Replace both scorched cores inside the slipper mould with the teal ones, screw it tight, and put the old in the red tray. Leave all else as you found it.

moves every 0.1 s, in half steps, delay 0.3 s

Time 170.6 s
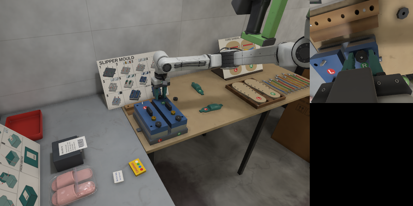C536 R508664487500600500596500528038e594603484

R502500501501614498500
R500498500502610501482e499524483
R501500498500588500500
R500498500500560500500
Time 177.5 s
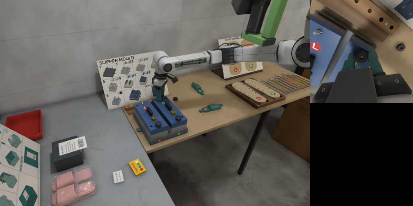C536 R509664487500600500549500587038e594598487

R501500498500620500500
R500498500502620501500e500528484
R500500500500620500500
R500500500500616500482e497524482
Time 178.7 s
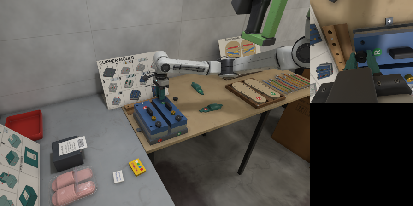C536 R508664487500600500549500413029e594612478

R501500498500450500500e502486513
R501500498500400500500
R501500498500380500500e503470523
R501500498500380500500
R501500498500380500500e502470520
R500500500500380500500
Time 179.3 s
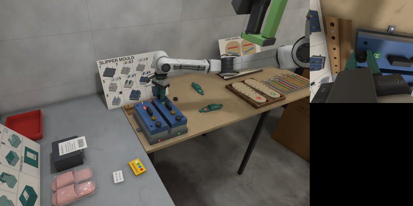C536 R508664487500600500576500435029e594609480

R500500500500378500500e500470516
R500500500500380500500
R500500500500380500500e499472513
R500500500500380500500
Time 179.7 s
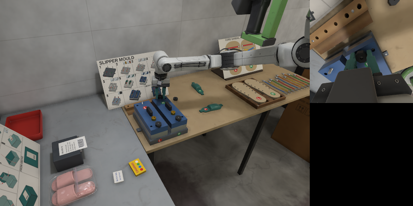C536 R508664487500600500598500519029e594603484

R500498500500380500500
R500498500500380500500e499474509
R500498500500380500500
R500498500500380500500e498474508
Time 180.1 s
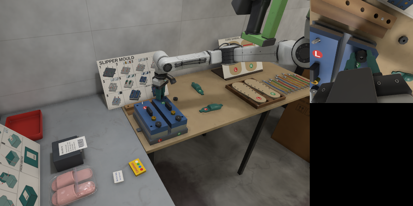C536 R509664487500600500546500589029e594597487

R499498497500378500500
R499500497500378500500e497480505
R499500497500380500500
R501500498500380500500e497478505
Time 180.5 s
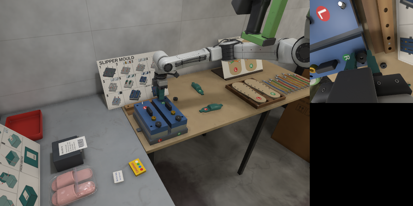C536 R509664487500600500460500592029e593592489

R501498498500380500500
R501500498500380500500
R499498497500380500500e498482503
R501498498500380500500
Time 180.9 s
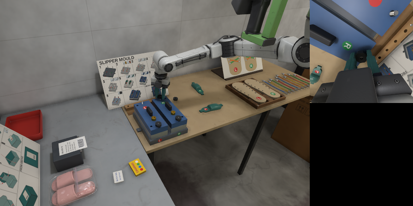C536 R509664487500600500403500525029e593588490

R501498498500378500500
R501498498500382500510e496484502
R501498498500404500509
R501500498500430500500
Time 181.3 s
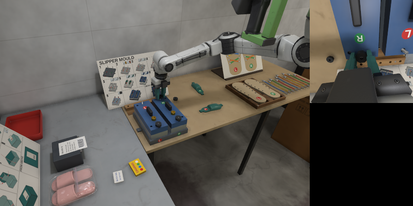C536 R508664487500600500420500441029e592584490

R501500498500462500500
hold
hold
hold
